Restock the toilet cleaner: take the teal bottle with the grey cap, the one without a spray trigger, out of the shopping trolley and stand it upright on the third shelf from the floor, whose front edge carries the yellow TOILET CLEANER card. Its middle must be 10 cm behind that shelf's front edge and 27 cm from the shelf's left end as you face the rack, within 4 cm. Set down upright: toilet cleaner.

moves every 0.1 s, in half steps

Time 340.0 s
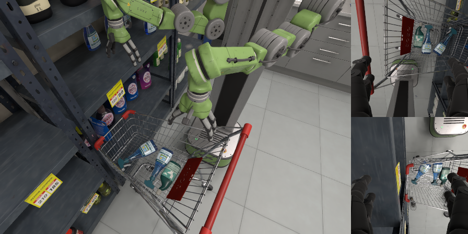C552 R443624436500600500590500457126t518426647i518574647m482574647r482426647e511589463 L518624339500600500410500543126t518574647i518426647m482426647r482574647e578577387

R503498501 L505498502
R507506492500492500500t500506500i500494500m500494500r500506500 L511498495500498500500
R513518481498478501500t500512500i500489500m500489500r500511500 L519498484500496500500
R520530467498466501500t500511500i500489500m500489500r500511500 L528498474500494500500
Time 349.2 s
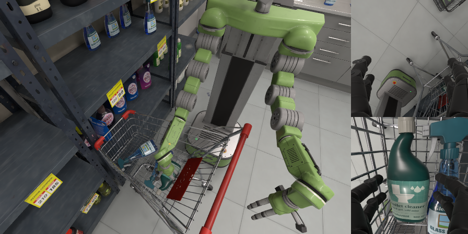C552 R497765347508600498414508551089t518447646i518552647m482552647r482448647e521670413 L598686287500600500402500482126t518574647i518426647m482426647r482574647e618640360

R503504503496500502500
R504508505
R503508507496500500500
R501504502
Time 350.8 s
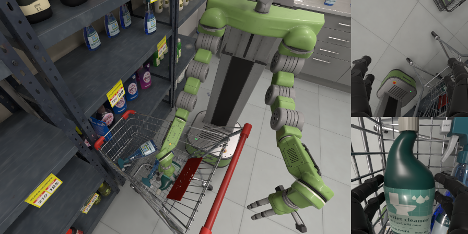C552 R497771346506599492414509550083t518451646i518550647m482550646r482450647e522674415 L598686287500600500402500482126t518574647i518426647m482426647r482574647e618640360

Rt500499500i500499500m500497500r500502500
Rt500510500i500484499m500483499r500518499
Rt500521498i500470496m500468496r500533495
Rt500528496i500461492m500460492r500541492
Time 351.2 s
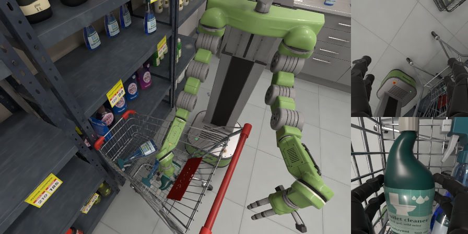C552 R497771346506599492414509550078t519453647i518547647m482548646r482452647e522674415 L598686287500600500402500482126t518574647i518426647m482426647r482574647e618640360

Ri500462493m500460492
Ri500464493
hold
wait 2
R498482505504500498500
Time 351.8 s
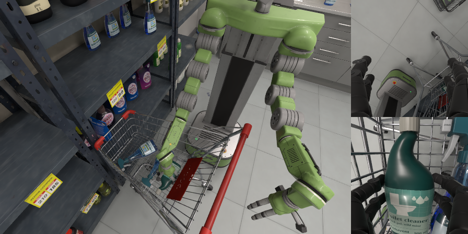C552 R497771346506600492414509550075t519454646i518545647m482546646r482453647e522674415 L598686287500600500402500482126t518574647i518426647m482426647r482574647e618640360

R496466506507500497500
R494448505507500497500
R493434508509500496500
R489422510511500495500
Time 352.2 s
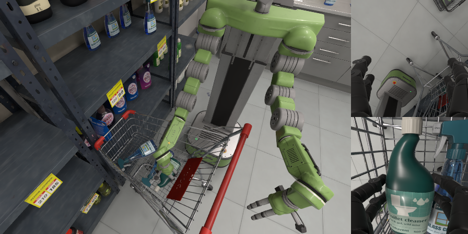C552 R495761347508600498414508551071t519456646i518543647m482546646r482454647e521674416 L598686287500600500402500482126t518574647i518426647m482426647r482574647e618640360

R485414511510500493500
R479406516510502493500
R472400522509502496500
R468394526506504499500
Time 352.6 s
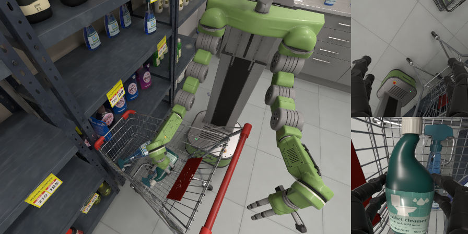C552 R490742351512599504415508552071t519456646i518543647m482546646r482454647e519673417 L598687287500600500402500482126t518574647i518426647m482426647r482574647e618640360

R464396532504506505500
R460398536502506508500
R459400541499508512500
R458400543497510517500
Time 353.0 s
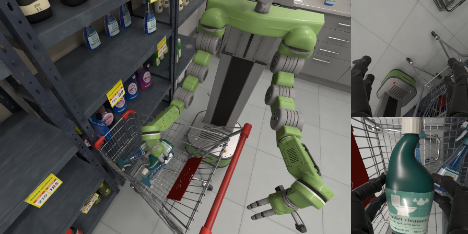C552 R482721358504600502418502557071t519456646i518543647m482546646r482454647e517674422 L598686287500600500402500482126t518574647i518426647m482426647r482574647e618640360

R459402545497512521500
R461404549497514526500
R462406551496516528500
R464410552494516529500
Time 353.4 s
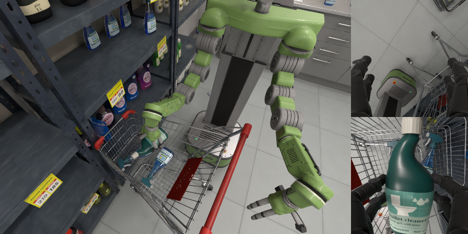C552 R472702368484599498425489565071t519456646i518543647m482546646r482454647e519673429 L598686287500600500402500482126t518574647i518426647m482426647r482574647e618640360

R466414551492518530500
R466418551493518532500
R466420551493518532500
R468422550493518532500
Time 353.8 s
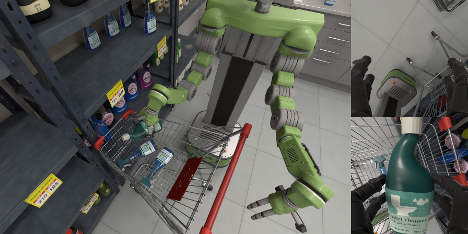C552 R465685379461592495438478575071t519456646i518543647m482546646r482454647e522672435 L598686287500600500402500482126t518574647i518426647m482426647r482574647e618640360

R470424549493518532500
R470426549493518532500
R468424550491520533500
R468424550491520533500
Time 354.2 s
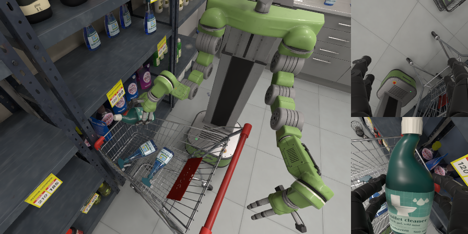C552 R457670389440580495455471585071t519456646i518543647m482546646r482454647e524674438 L598686287500600500402500482126t518574647i518426647m482426647r482574647e618640360

R470426549493520532500
R470428549492520530500
R468428550492518530500
R468430550492520530500
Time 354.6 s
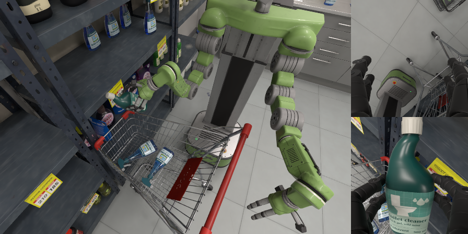C552 R449655399423564500475469592071t519456646i518543647m482546646r482454647e524675440 L598686287500600500402500482126t518574647i518426647m482426647r482574647e618640360

R468430550492520530500
R468432550493520532500
R467434553493520532500
R467436553492520530500
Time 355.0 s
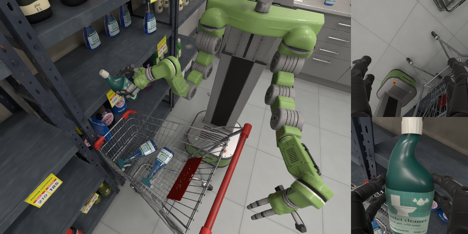C552 R441640410411545509496472596071t519456646i518543647m482546646r482454647e523676440 L598686287500600500402500482126t518574647i518426647m482426647r482574647e618640360

R464440552492520530500
R461446553492522530500
R459452554492522530500
R458462557492522530500
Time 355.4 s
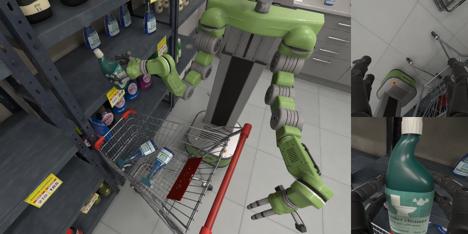C552 R432629422406525522517480596071t519456646i518543647m482546646r482454647e519677441 L598686287500600500402500482126t518574647i518426647m482426647r482574647e618640360

R454470559492520530500
R450480558492520530500
R447492557494520529500
R446506556495518527500
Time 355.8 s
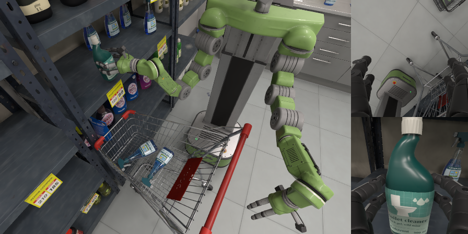C552 R420626435407506535535491593071t519456646i518543647m482546646r482454647e515681445 L598686287500600500402500482126t518574647i518426647m482426647r482574647e618640360

R449512552495514522500
R454516543495512518500
R459516535497508512500
R468514526499504507500
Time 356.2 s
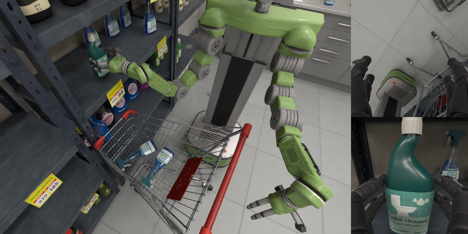C552 R410630444409497542542498591071t519456646i518543647m482546646r482454647e512685450 L598686287500600500402500482126t518574647i518426647m482426647r482574647e618640360

R478512519500502504500i501468494m501461492r501538492
R490504511
hold
Re515470509
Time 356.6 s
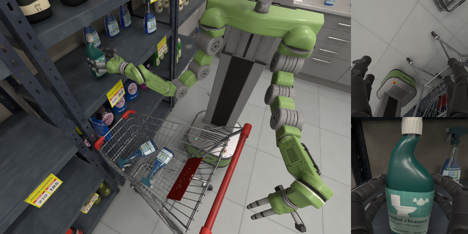C552 R407631445410496543543499590071t519456646i518543647m482546646r482454647e511685451 L598686287500600500402500482126t518574647i518426647m482426647r482574647e618640360

Re515470509
Re515470509
R503496501
R505494502
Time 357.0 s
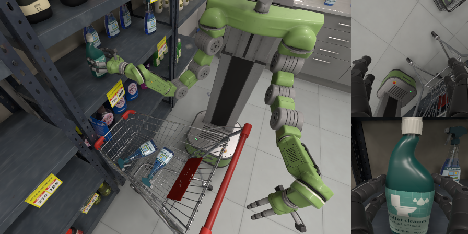C552 R407631445410496543543498590071t519456646i518543647m482546646r482454647e511685451 L598686287500600500402500482126t518574647i518426647m482426647r482574647e618640360

Re515470509
Re515470509
Re515470509
Re515470509
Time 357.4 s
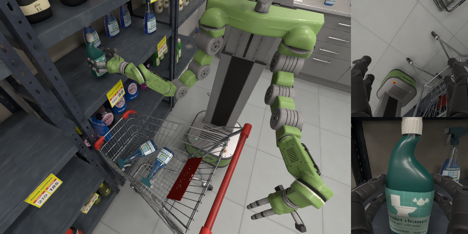C552 R408631445410496543543498590071t519456646i518543647m482546646r482454647e511685451 L598686287500600500402500482126t518574647i518426647m482426647r482574647e618640360

Re515470509
hold
hold
R503496503
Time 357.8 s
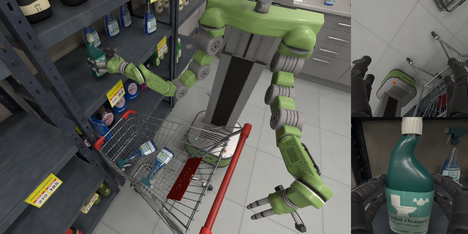C552 R407631445410496543543498590071t519456646i518543647m482546646r482454647e511685451 L598686287500600500402500482126t518574647i518426647m482426647r482574647e618640360

R503502503502500499500i501468494m501461492r501538493
R503506501504500498500i501468494m501461492r501538493
R503508501504500498500i501468494m501461492r501539492
R504506500i501468494m501461492r501539492
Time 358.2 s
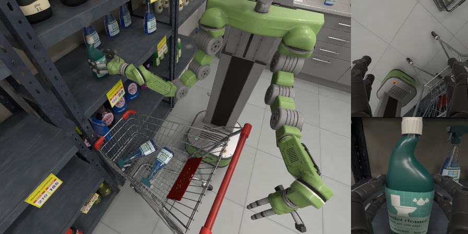C552 R407633445410497543543496590071t519456646i518543647m482546646r482454647e512686452 L598686287500600500402500482126t518574647i518426647m482426647r482574647e618640360

R505504502i501468494m501461492r501538492
R503502503t499523497i501468494m501461492r501538492
R503502503i501468494m501461492r501538493
R503502501i501468494m501461492r501538493
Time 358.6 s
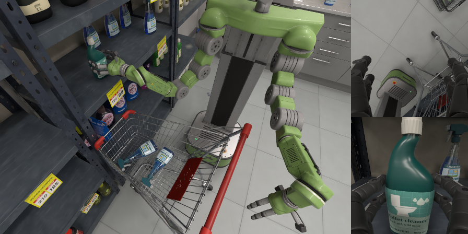C552 R408634445410496543543496590071t518456646i518543647m482546646r482454647e512687452 L598686287500600500402500482126t518574647i518426647m482426647r482574647e618640360

R503496501i501468494m501461492r501539493
Ri501468494m501461492r501539493
Ri501468494m501461492r501538493
Ri501468494m501461492r501538492
Ri501468494m501461492r501538492
Ri501468494m501461492r501538493
Rt500517498i501475496m501470495r501529496
Rt500506500i500491500m500489500r500510500
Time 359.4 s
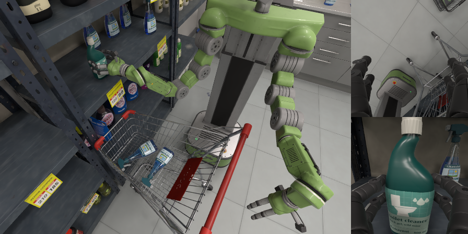C552 R408634445410497543543496590071t518456646i518543647m482547646r482454647e512687452 L598686287500600500402500482126t518574647i518426647m482426647r482574647e618640360

Rt500499500i500501500m500501500r500499500
Rt500499500i500501500m500501500r500499500
R503498501t500499500i500501500m500501500r500499500
Rt500499500i500502500m500501500r500499500
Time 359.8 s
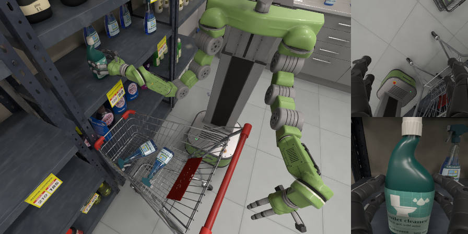C552 R408634445410496543543496590077t518452646i518545647m482549646r482450647e512687452 L598686287500600500402500482126t518574647i518426647m482426647r482574647e618640360

Rt500495500i500507500m500504500r500496500
Rt500489500i500512500m500511500r500490500
Rt500488500i500512500r500488500
Rt500493500m500506500r500494500
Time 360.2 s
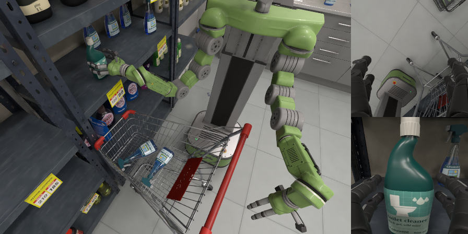C552 R408634445410496543543496590097t518442647i518555647m482558647r482441647e512687452 L598686287500600500402500482126t518574647i518426647m482426647r482574647e618640360

Rr500499500
Rt500501500r500502500
hold
hold
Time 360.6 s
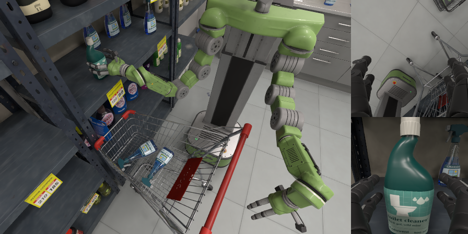C552 R408634445410496543543496590102t518441647i518559647m482559647r482440647e512687452 L598686287500600500402500482126t518574647i518426647m482426647r482574647e618640360

R505498502t500497500i500503500m500503500r500498500
R523496492t500491500i500509500m500508500r500492500
R544492482t500488500i500512500m500511500r500489500
R568490471t500493500
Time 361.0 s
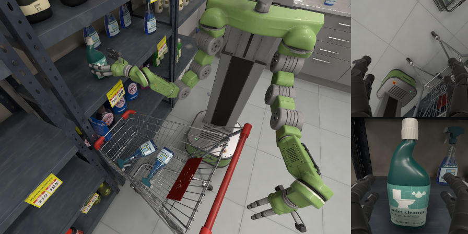C552 R414634442410496543543496590122t518431647i518569647m482568647r482431647e515687451 L598686287500600500402500482126t518574647i518426647m482426647r482574647e618640360

R582488462t500496500
R589488459500502500500
R590488461
R577488467
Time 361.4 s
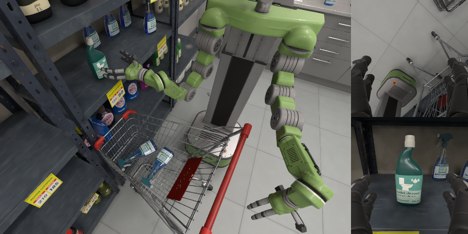C552 R433631433410496543543496590126t518429647i518571647m482571646r482429647e523689448 L598686287500600500402500482126t518574647i518426647m482426647r482574647e618640360

R556492474
R531494486
hold
hold
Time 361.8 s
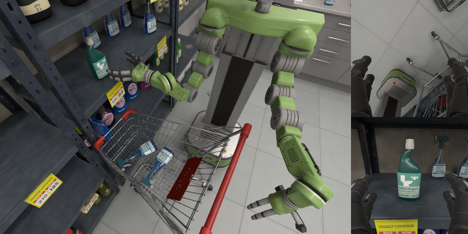C552 R438630430410496543543496590126t518429647i518571647m482571646r482429647e526689446 L598686287500600500402500482126t518574647i518426647m482426647r482574647e618640360

hold
R502500504
hold
hold
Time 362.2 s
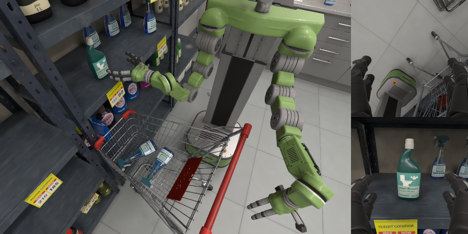C552 R438631431410496543543496590126t518429647i518571647m482571646r482429647e526689446 L598686287500600500402500482126t518574647i518426647m482426647r482574647e618640360

hold
hold
hold
hold
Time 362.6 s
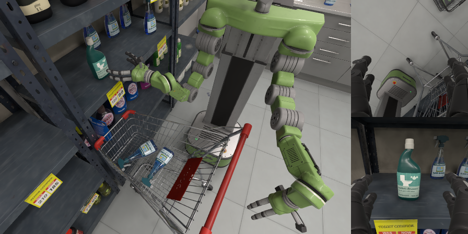C552 R438631431410496543543496590126t518429647i518571647m482571646r482429647e526689446 L598686287500600500402500482126t518574647i518426647m482426647r482574647e618640360

done
